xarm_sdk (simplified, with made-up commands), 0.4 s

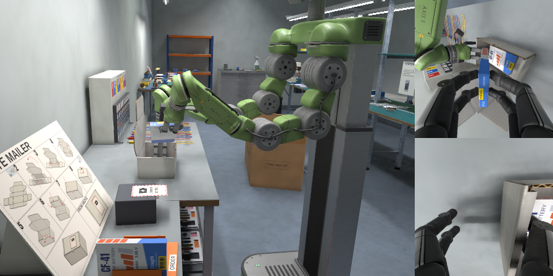R 607 -186 29, 6 -9 -99, 11 99 -8, 95, tips 18 -56 147, 18 55 147, -18 56 147, -18 -56 147. L 592 56 205, 20 -74 -64, -3 65 -76, 12, tips 19 14 146, 18 -14 146, -18 -14 146, -18 14 146. Base. Camera 639 1260 478, -16 -95 -26, -99 16 3
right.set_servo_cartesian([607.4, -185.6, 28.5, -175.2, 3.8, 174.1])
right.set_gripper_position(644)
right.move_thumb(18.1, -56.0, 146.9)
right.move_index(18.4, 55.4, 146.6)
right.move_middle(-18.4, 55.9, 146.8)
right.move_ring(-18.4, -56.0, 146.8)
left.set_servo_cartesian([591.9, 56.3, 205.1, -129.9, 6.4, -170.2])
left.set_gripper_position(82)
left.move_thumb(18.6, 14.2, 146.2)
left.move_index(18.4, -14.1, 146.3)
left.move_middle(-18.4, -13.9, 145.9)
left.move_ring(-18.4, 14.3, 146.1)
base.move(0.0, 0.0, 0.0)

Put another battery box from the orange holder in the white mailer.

right.set_servo_cartesian([607.5, -186.1, 28.4, -175.2, 3.8, 174.1])
right.set_gripper_position(646)
right.move_thumb(18.1, -56.2, 146.8)
right.move_index(18.4, 55.8, 146.5)
right.move_middle(-18.4, 56.4, 146.6)
right.move_ring(-18.4, -56.3, 146.8)
left.set_servo_cartesian([599.3, 10.9, 208.2, -134.2, 9.8, -175.7])
left.set_gripper_position(1)
left.move_thumb(18.6, 1.1, 140.7)
left.move_index(18.4, 4.2, 138.2)
left.move_middle(-18.4, 5.0, 137.8)
left.move_ring(-18.4, -4.9, 138.0)
